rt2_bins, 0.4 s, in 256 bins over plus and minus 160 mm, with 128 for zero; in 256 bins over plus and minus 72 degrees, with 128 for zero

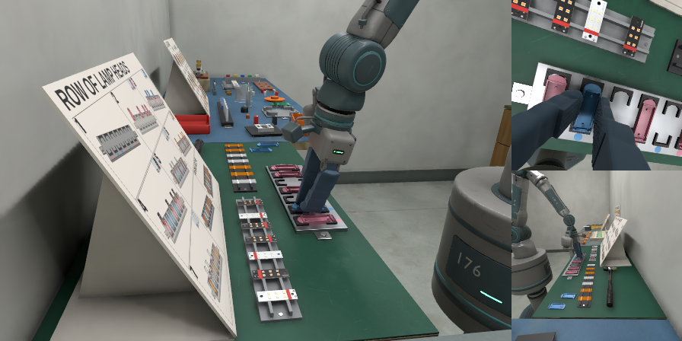R 444 -165 25, 13 -18 -98, -28 -95 14, 20. Base. Camera 783 357 310, -39 -85 -35, -91 40 2

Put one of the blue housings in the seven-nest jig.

0 128 128 126 128 128 128 205 128 128 128
